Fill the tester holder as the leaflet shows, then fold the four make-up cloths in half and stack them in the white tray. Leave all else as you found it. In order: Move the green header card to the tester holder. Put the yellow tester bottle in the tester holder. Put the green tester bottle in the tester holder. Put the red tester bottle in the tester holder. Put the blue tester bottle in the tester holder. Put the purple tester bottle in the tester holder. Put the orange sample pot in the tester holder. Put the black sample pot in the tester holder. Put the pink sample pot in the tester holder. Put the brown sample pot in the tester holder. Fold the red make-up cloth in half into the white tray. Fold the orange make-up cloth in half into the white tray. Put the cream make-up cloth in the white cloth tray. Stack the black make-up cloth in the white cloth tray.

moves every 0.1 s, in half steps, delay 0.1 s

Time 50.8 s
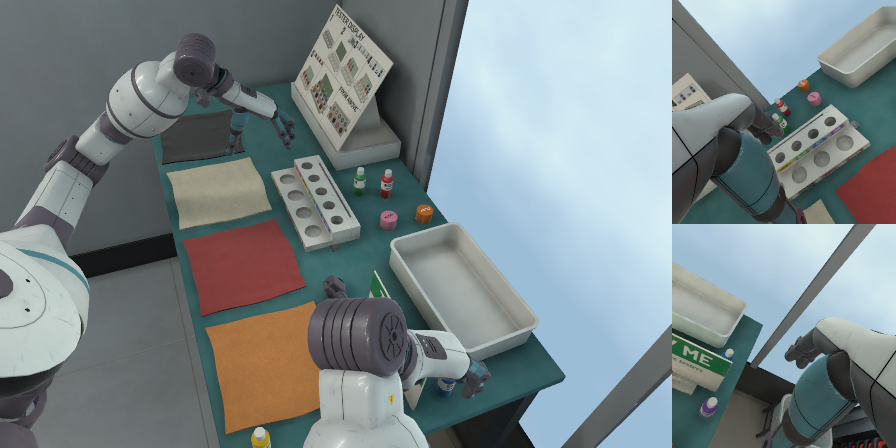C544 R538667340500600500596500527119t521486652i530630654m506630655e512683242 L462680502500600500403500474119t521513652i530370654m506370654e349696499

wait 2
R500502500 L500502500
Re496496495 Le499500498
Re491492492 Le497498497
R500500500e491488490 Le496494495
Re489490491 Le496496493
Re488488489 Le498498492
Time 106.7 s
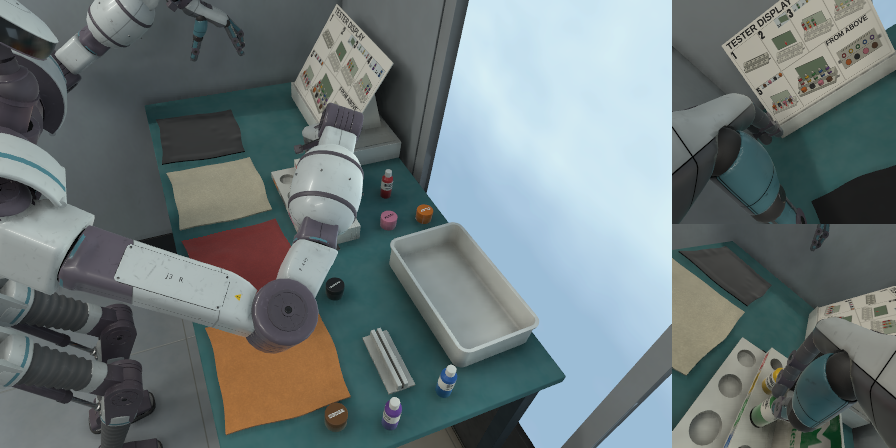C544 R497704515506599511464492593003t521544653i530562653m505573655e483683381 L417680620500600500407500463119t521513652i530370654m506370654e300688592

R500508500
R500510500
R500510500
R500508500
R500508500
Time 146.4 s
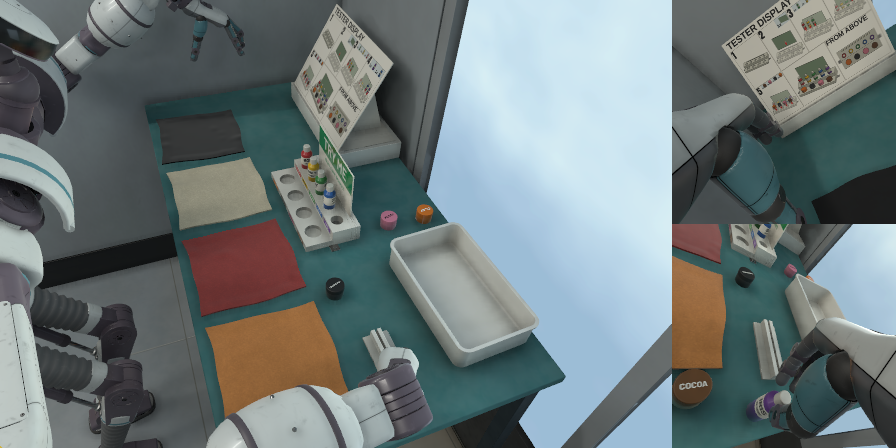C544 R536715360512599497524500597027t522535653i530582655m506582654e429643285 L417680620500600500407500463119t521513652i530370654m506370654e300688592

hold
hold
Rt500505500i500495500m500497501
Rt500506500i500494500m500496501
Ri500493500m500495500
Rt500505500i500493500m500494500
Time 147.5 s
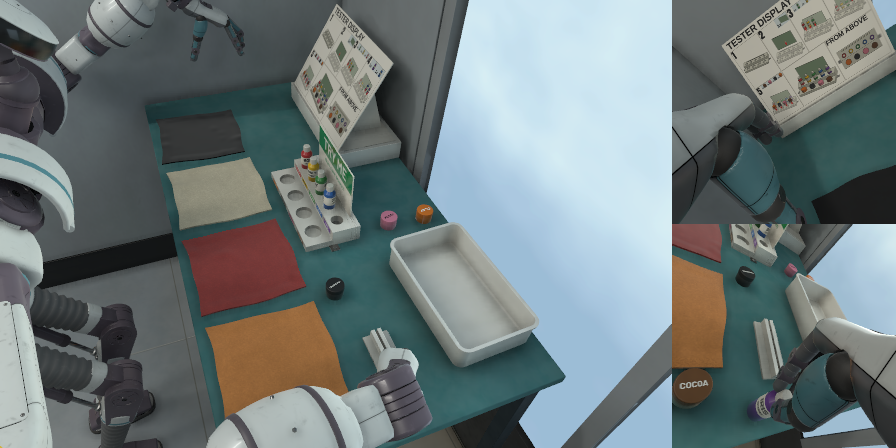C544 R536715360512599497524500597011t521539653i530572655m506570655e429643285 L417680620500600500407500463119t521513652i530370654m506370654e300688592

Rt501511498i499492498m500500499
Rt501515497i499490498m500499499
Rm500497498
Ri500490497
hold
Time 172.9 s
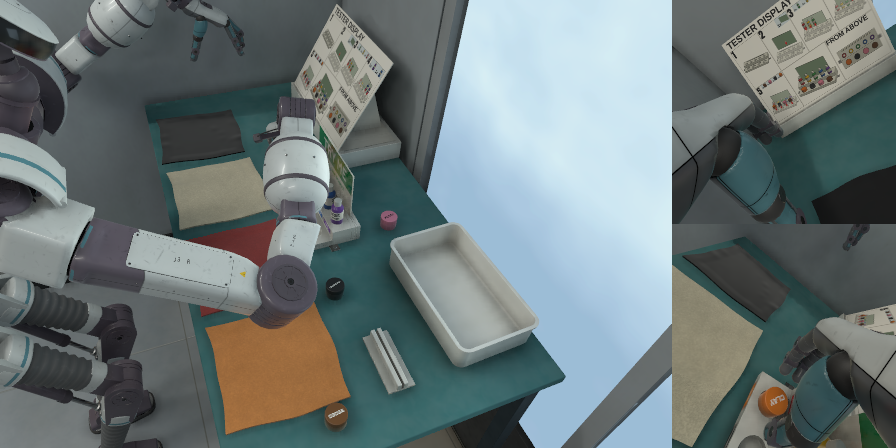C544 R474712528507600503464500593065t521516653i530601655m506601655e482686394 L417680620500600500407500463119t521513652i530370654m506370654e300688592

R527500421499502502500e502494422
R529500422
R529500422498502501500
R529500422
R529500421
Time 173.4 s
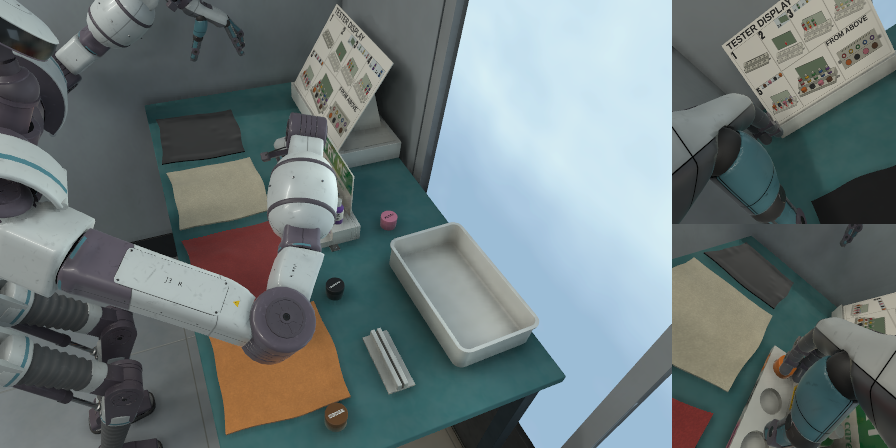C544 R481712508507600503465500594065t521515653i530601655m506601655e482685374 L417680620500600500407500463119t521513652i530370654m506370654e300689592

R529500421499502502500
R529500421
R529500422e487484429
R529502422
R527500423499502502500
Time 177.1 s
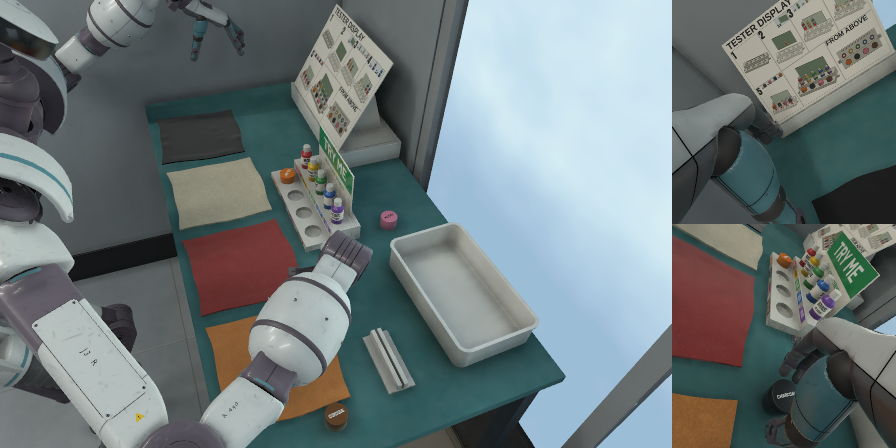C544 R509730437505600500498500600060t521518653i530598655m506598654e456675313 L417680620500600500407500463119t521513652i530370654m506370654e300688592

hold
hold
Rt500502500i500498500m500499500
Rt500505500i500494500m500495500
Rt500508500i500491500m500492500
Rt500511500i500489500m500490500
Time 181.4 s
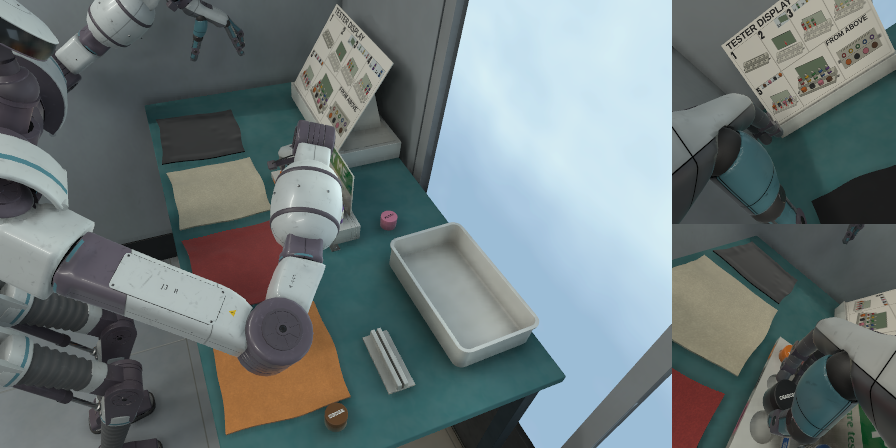C544 R482713509506600502463500593037t521528653i531585655m505586654e482686376 L417680620500600500407500463119t521513652i530370654m506370654e300688592

R487526562
R494540543
R502544520e494514514
R502536508
R504520499t503514497i499490498m501496499
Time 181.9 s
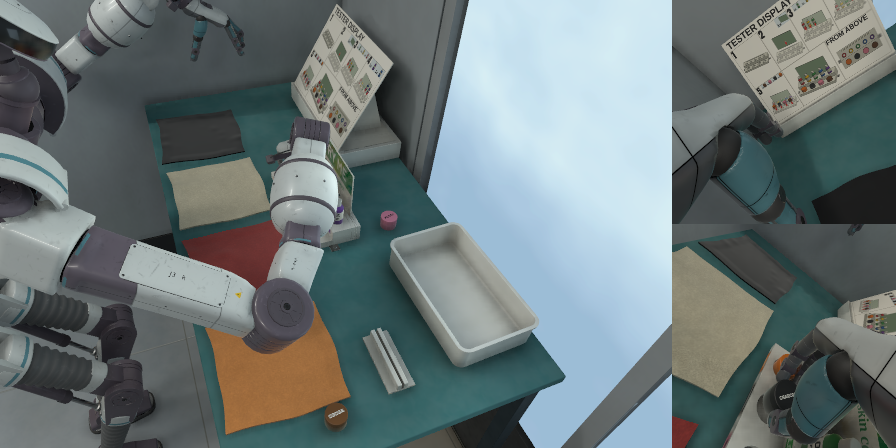C544 R480722519506600502463500593037t521528653i531585655m505586654e481689385 L417680620500600500407500463119t521513652i530370654m506370654e300688592

hold
hold
hold
hold
R500502500
R500504500499500498500
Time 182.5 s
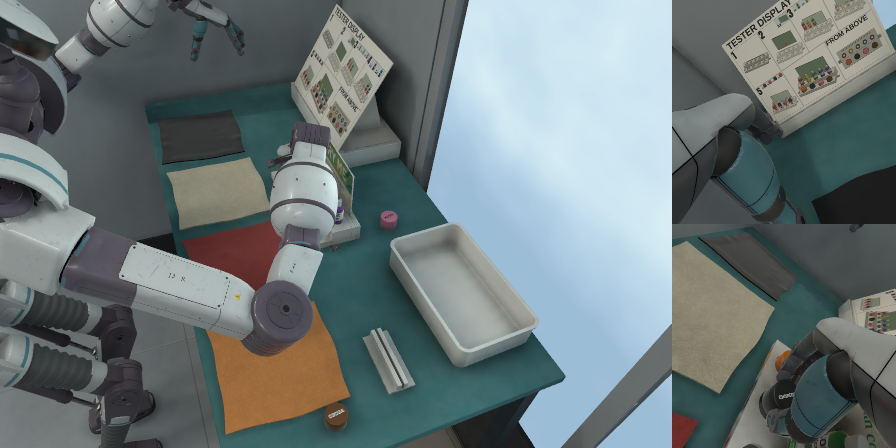C544 R480723519506600503463500593037t523529653i530586655m506586654e480690385 L417680620500600500407500463119t521513652i530370654m506370654e300688592

R500504500
R500504500
R500504500t500514497
hold
R500502500
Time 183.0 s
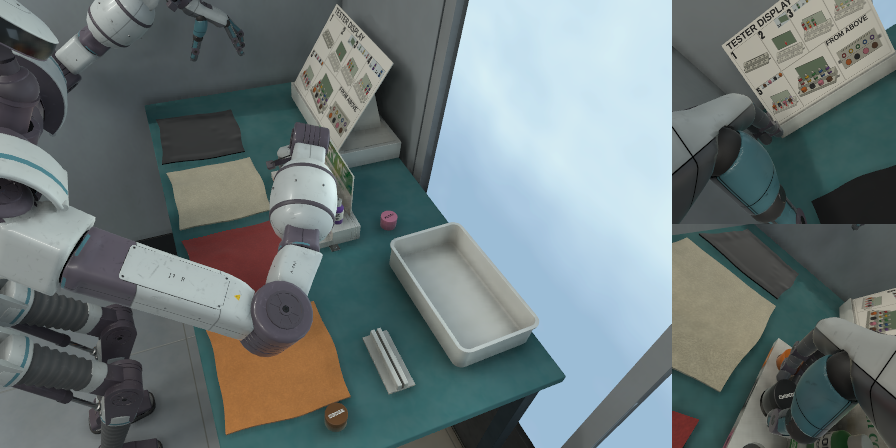C544 R481724519507600502463500593037t522529653i530586655m506586654e480690385 L417680620500600500407500463119t521513652i530370654m506370654e300688592

R500504500
R500508500
R500510500
R500510500
R500508500
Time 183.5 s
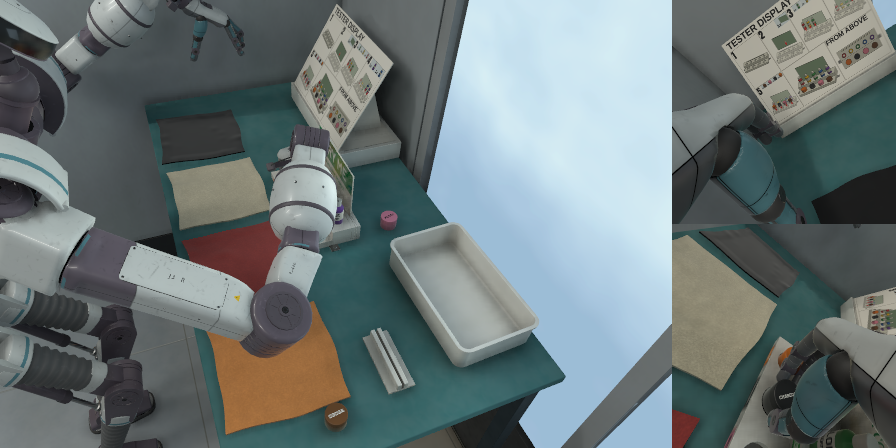C544 R481726519507600502463500593037t522529653i530586655m506586654e480691385 L417680620500600500407500463119t521513652i530370654m506370654e300688592

R500508500
R500510500
R500510500
R500510500
R500500500
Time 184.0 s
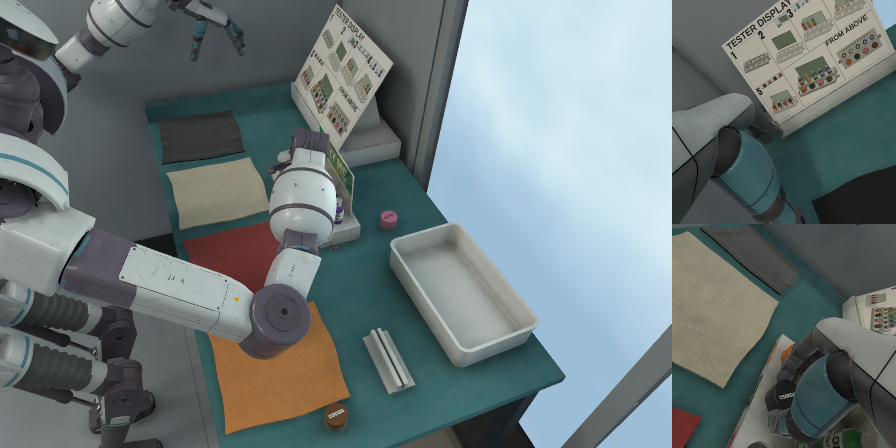C544 R480728519507600502463500593037t522529653i530586655m506586654e479692384 L417680620500600500407500463119t521513652i530370654m506370654e300688592

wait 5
Rt501512498i499491498m500497499
Rt500505499i500496499m500499499
Rt500499500i500501500m500501500
hold
Rt500499500i500501500m500501500
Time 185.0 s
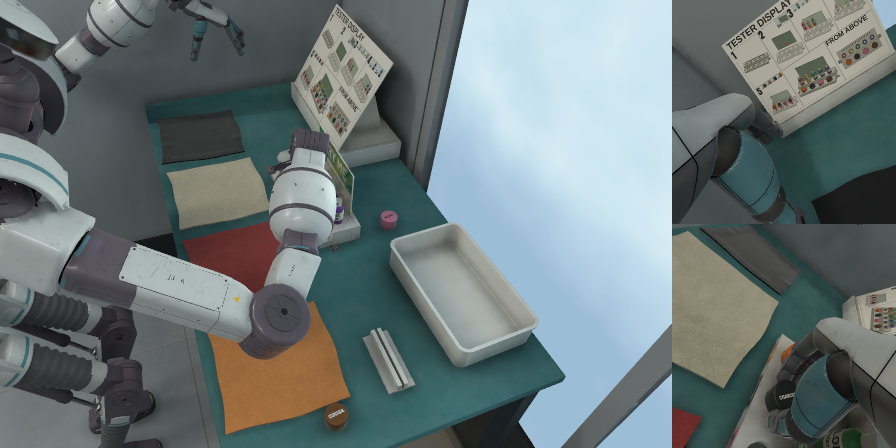C544 R481728519507600502463500593040t521527653i530587655m506587654e479692384 L417680620500600500407500463119t521513652i530370654m506370654e300688592

Ri500501500m500501500
Rt500498500i500502500m500503500
Rt500495500i500507500m500506500
Rt500495500i500507499m500508500
Rt500497500i500504500m500508501
Rm500508501
Rt500501500
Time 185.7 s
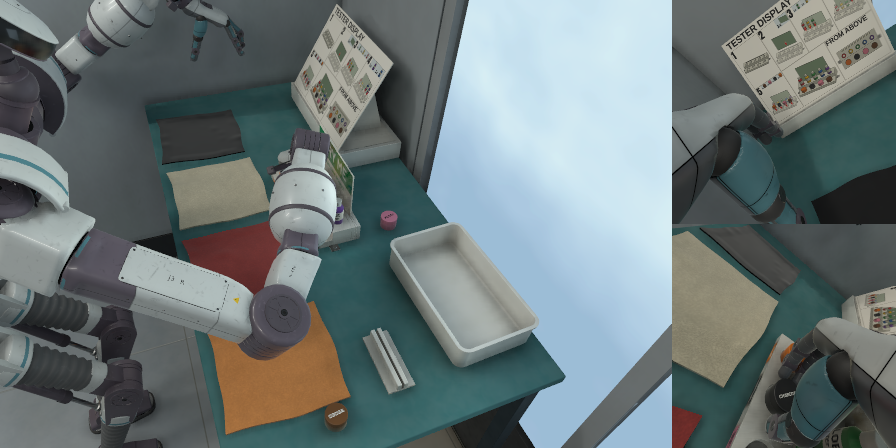C544 R481728519507600503464500593050t521522653i530594655m506591654e479692384 L417680619500600500407500463119t521513652i530370654m506370654e300688592

Ri500499500m500507501
hold
Rm500507502
R497502503t500499500i500501500m500508502
R497492503t500495500i500504500m500513501
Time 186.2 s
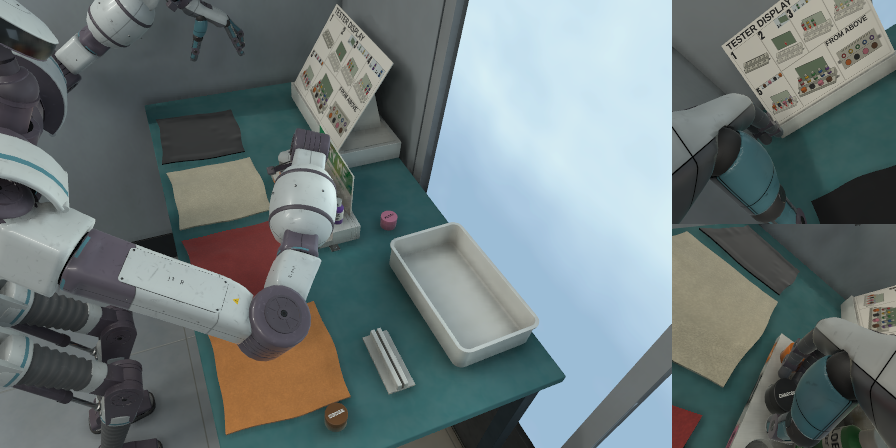C544 R481728519507600503464500593050t521523653i530593655m506593654e479692384 L417680619500600500407500463119t521513652i530370654m506370654e300688592

R494478502t500492500i500508500m500516500
R494456500m500513499
R495440497m500503500
R502428491m500495500
R510422485498502501500m500492500
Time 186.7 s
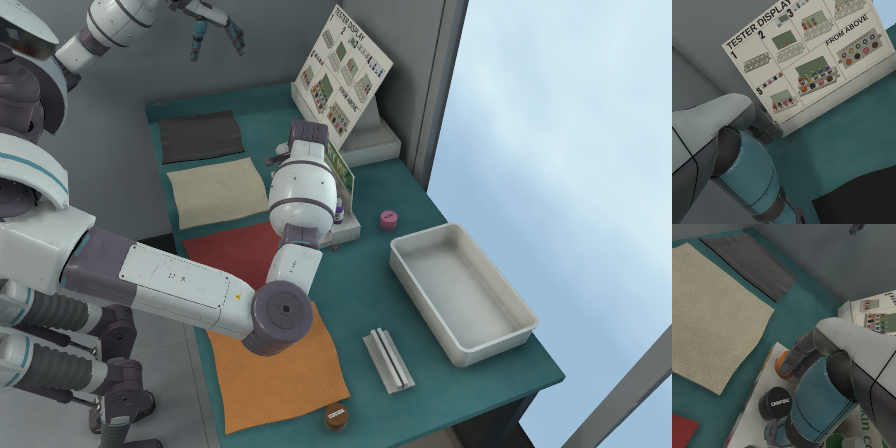C544 R480718519507600503463500593069t521515653i530601655m506609655e482687384 L417680620500600500407500463119t521513652i530370654m506370654e300688592

R517420478
R522420475499502502500e517456487
R524424474e516456485
R526422474499502502500
R529426472
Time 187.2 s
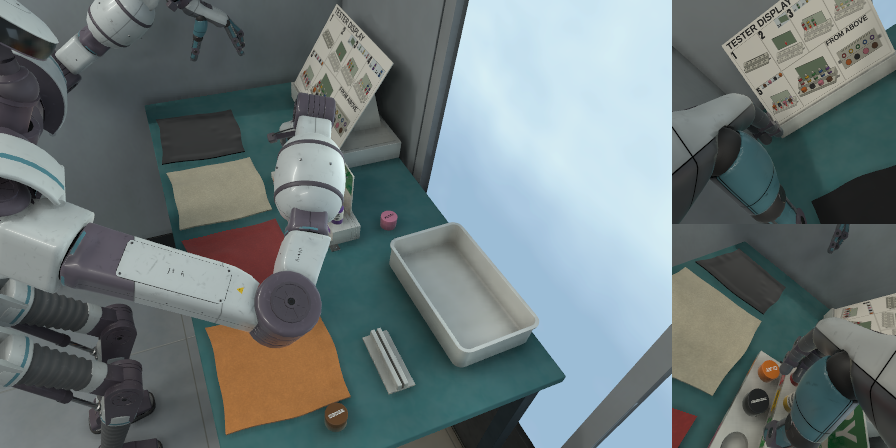C544 R484698512506600502465500594066t521515653i530601655m506602655e486677381 L417680620500600500407500463119t521513652i530370654m506370654e300688592

R536428473498502501500
R548438473498504501500
R559448474498506501500
R570464477501510502500
R577480479500512500500
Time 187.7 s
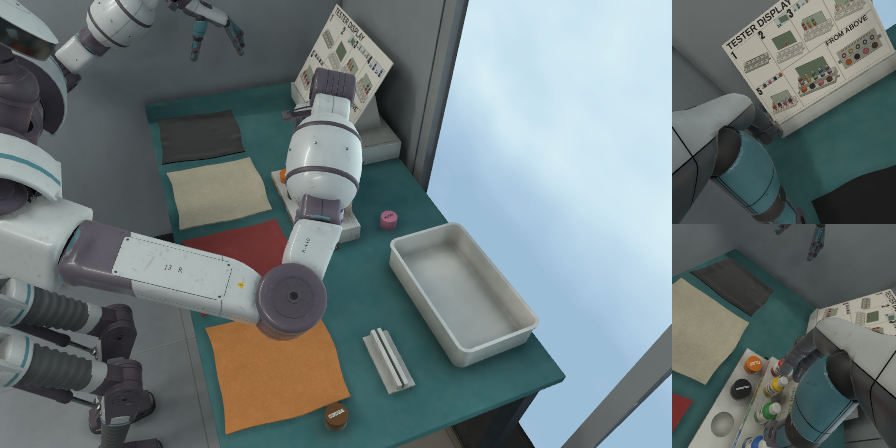C544 R496682506505600501468501595066t521515653i530601655m506602655e488669379 L417680620500600500407500463119t521513652i530370654m506370654e300688592

R582492482500512500500e503482491
R585496483499512498500
R585498483499512498500
R585500483499510498500
R585500485500510500500
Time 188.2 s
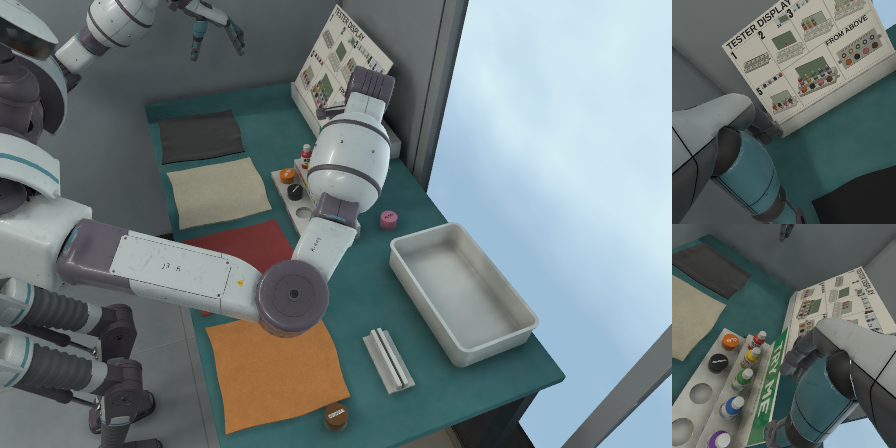C544 R517680501505600500478501598066t521515653i530601655m506602655e489665378 L417680620500600500407500463119t521513652i530370654m506370654e300688592

R583502486500512500500
R580512487499512498500
R575526486499512498500e501496504
R564546489499508498500e499506504
R552564493e495520504
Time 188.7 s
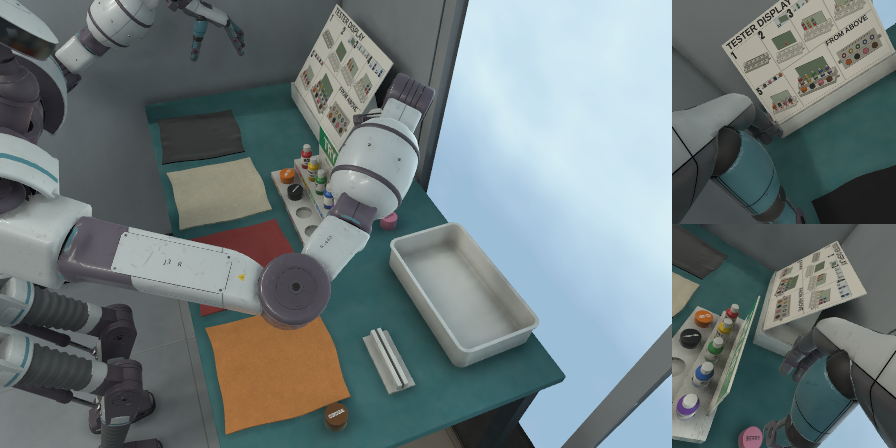C544 R538683497504600500488501599066t521515653i530601655m506602655e489664380 L417680620500600500407500463119t521513652i530370654m506370654e300688592

R532578497e492530502
R519582501e489536499
R509584502e489538497
R507586502e490536501
R505580503
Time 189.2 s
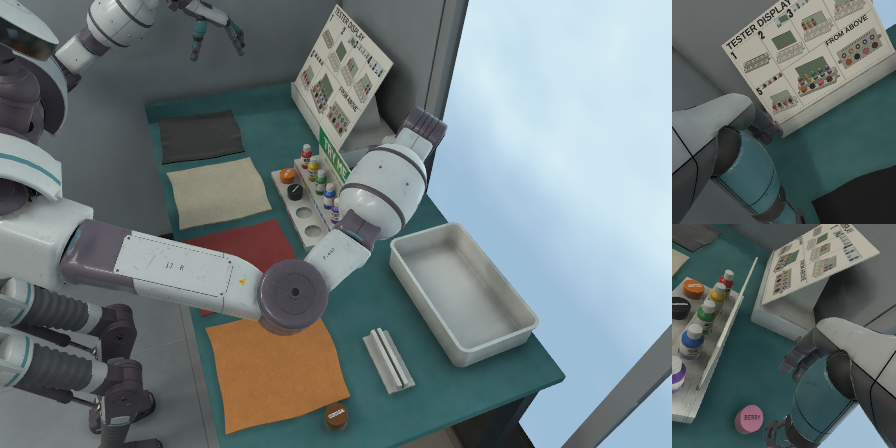C544 R545703497505600500488501599066t521515653i530601655m506602655e487673381 L417680620500600500407500463119t521513652i530370654m506370654e300688592

R505572503
R504560501
R502544501
R501524502
hold
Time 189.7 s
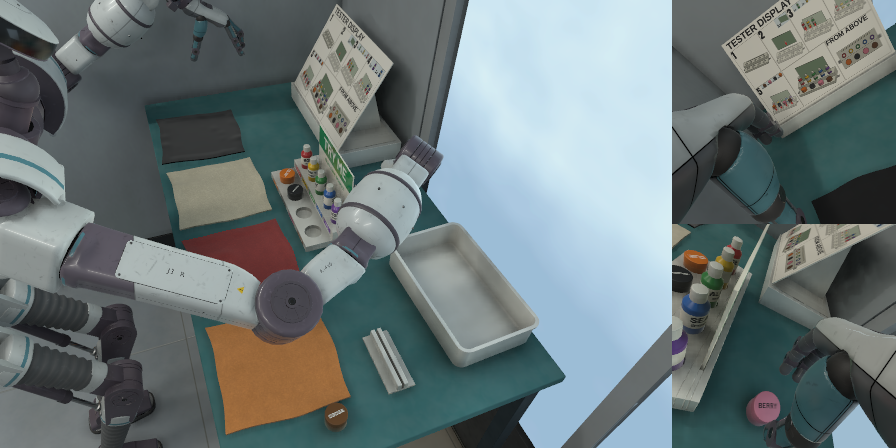C544 R546719498505600500488501599066t521515653i530601655m506602655e485679382 L417680620500600500407500463119t521513652i530370654m506370654e300688592

hold
R499502498t500501500i500499500m500499500
R499508498
R499514496t500505500i499497500m500498500
R497518497502502499500t500501500i500499500
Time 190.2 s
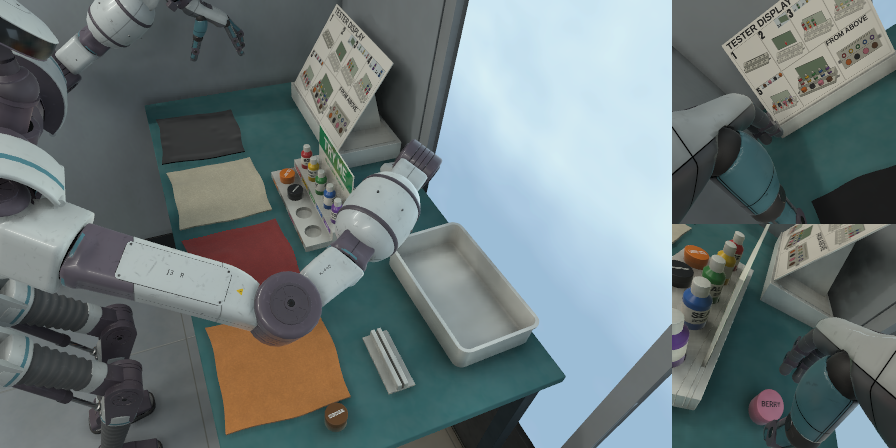C544 R546720497505600500488501599064t521516653i530600655m506601655e485679382 L417680620500600500407500463119t521513652i530370654m506370654e300688592

R497520497t500502500i500498500
R497522497t500507499i500495499m500497499
R499522496t500501500i500499500m500499500
R499524498t500499500m500499500
R500524500
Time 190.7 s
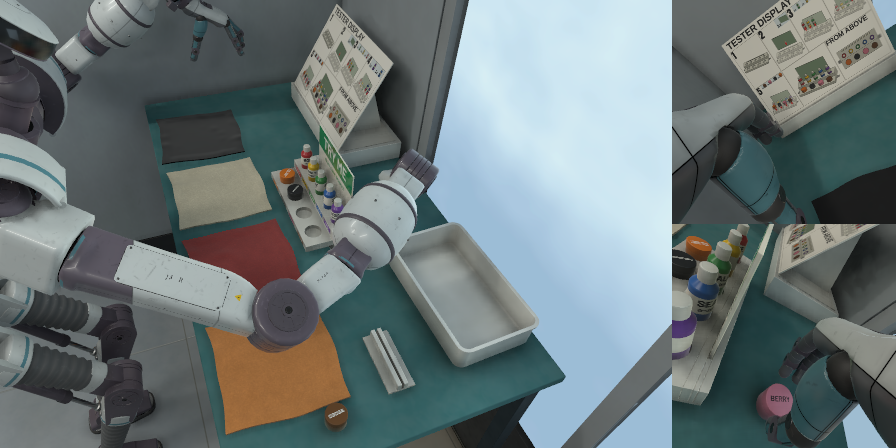C544 R545726496505600501489500599058t521520653i530598655m506599654e483683381 L417680620500600500407500463119t521513652i530370654m506370654e300688592

R498520501
R500516500
R500510500
R500506500
hold
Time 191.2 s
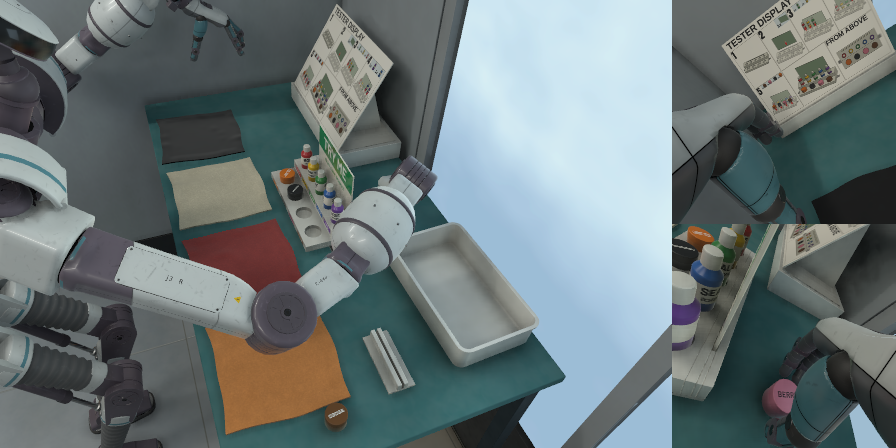C544 R545730497505600501489500599060t521518653i530598655m506599654e483684381 L417680620500600500407500463119t521513652i530370654m506370654e300688592

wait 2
Rt500503500i500496500m500497500
Rt500507500i500493500m500493500
Rt500510500i500490500m500490500
Rt500511500i500489500m500489500
Rt500510500i500489500m500489500
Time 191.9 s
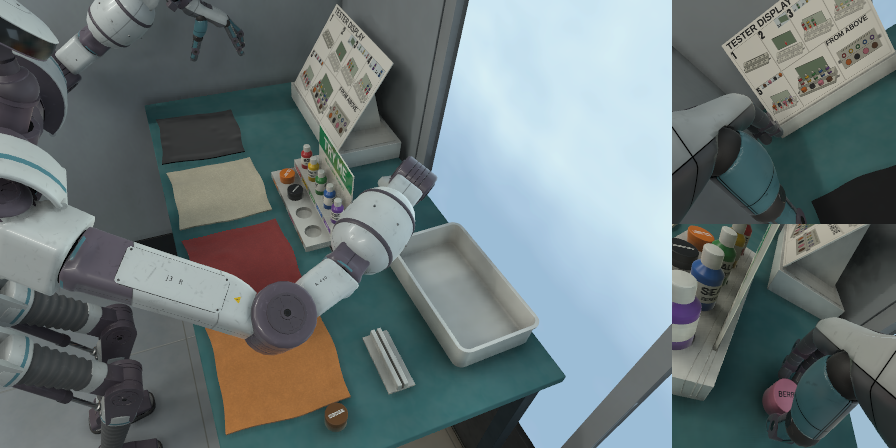C544 R545730497505600501489500599041t521527653i530588655m506589654e483684381 L417680620500600500407500463119t521513652i530370654m506370654e300688592

Rt500505501i500499500m500490500
Rt500502499i500497498m500501499
Rt501508498i500494498m500500498
Rt501511497i500492498
Rt501508498i500495499
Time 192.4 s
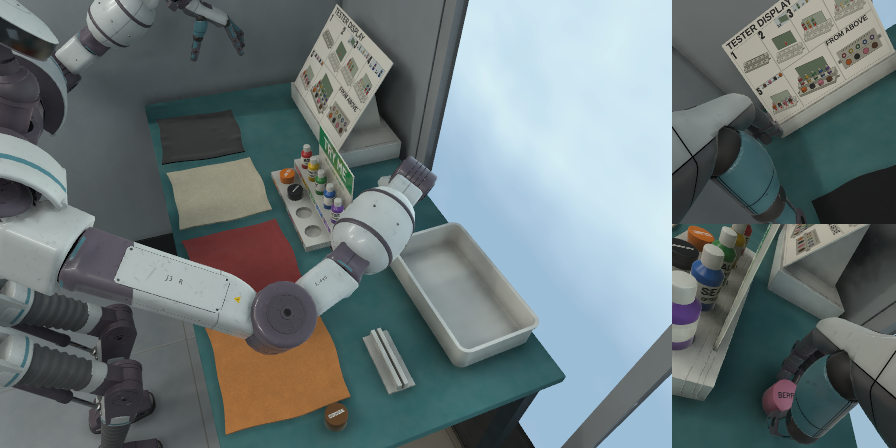C544 R545730497505600501489500599038t521528653i530586654m506587654e483684381 L417680620500600500407500463119t521513652i530370654m506370654e300688592

Rt501509499i499492499m500496500
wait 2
Rt501510498
Rt501511498
hold
Ri500492498
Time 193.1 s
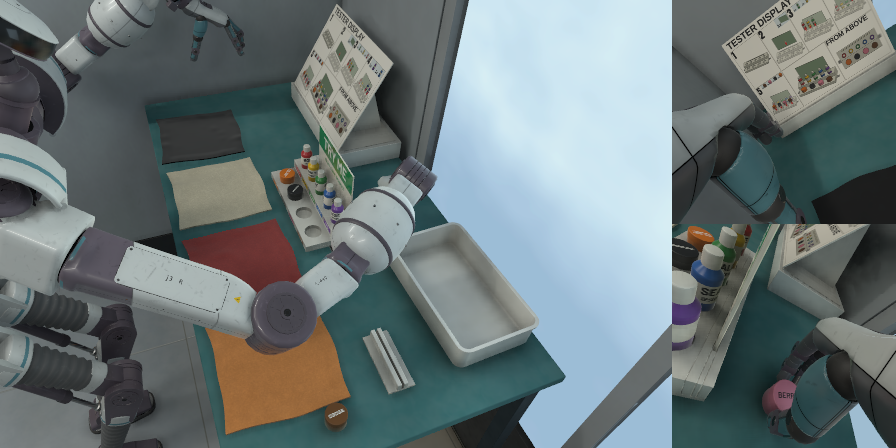C544 R545730497505600501489500599037t521528653i530586655m505586655e483684381 L417680620500600500407500463119t521513652i530370654m506370654e300688592

R500494500t501512498m501497499
R499480498500498500500i500491498e505486494
R498460499t501512497
R496442499500498500500t501513497
R494430500500496500500
R496420499500496500500
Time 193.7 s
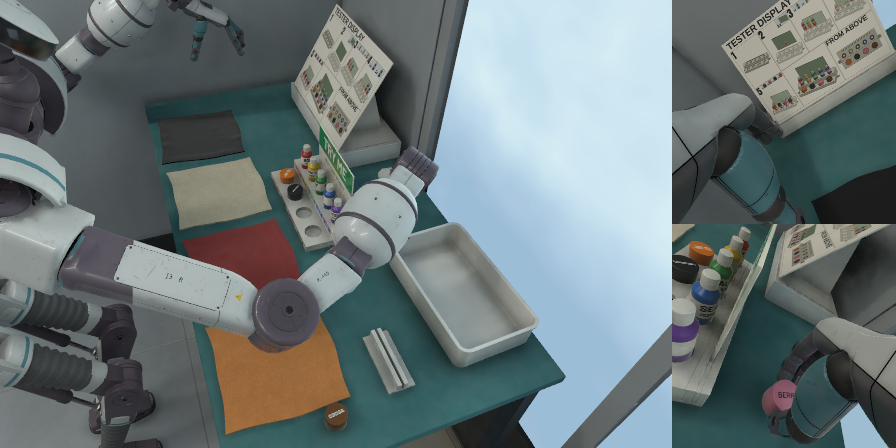C544 R544719496506600501487500599037t521528653i530586655m506586655e484680380 L417680620500600500407500463119t521513652i530370654m506370654e300688592

R495416497500496500500m500496498
R495416497500496500500t501513497i499490498e514458498
R495414497500496500500
R495414497499496502500
R491414498501496502500
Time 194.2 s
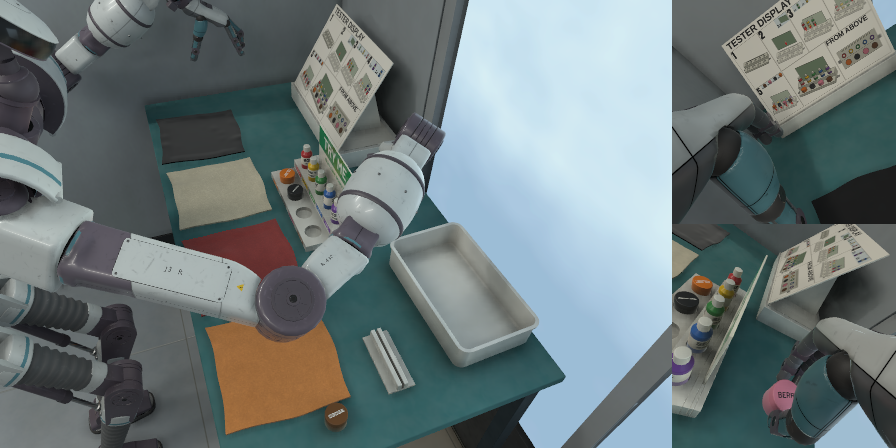C544 R543697495506600501484500599037t521528653i530585655m506585654e488670380 L417680620500600500407500463119t521513652i530370654m506370654e300688592

R485414500500496500500
R471424500500494500500
R454432501500492500500e508468491
R438448502498492501500
R426464503498492501500
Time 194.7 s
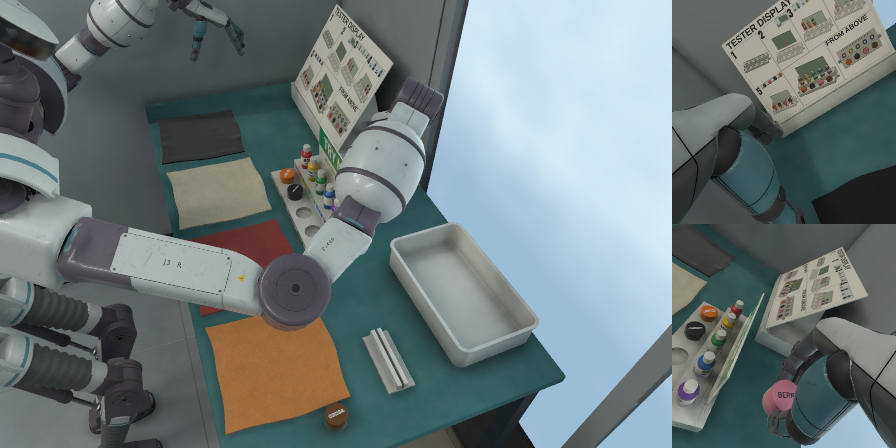C544 R534679496506600501478500598037t521528653i530585655m506585654e490662378 L417680620500600500407500463119t521513652i530370654m506370654e300688592

R418482504501492502500
R416494504501492502500
R416498504501492502500
R414500505501492502500
R414500505501492502500e495510485
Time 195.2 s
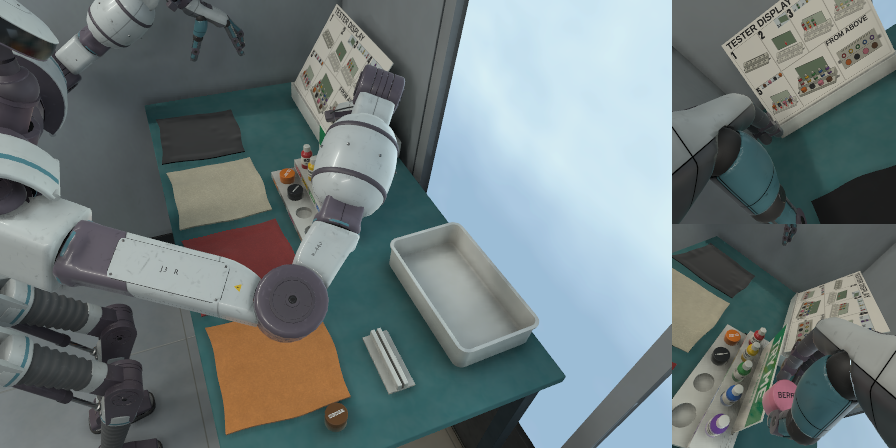C544 R512676496506600502472500596037t521528653i530585655m506585654e488665374 L417680620500600500407500463119t521513652i530370654m506370654e300688592

R414502505501492502500e497506488
R416504506501490502500
R418516506501488502500
R427534507
R442554507501496502500
